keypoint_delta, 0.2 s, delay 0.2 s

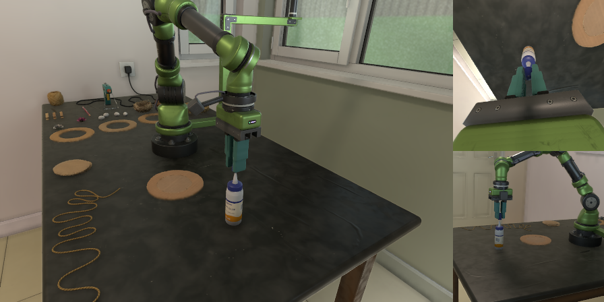R 27 268 525, 0 100 0, -53 0 85, 17. Camera 424, 1 42 91, 100 -3 0

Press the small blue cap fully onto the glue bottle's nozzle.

R500525501496500506505500492
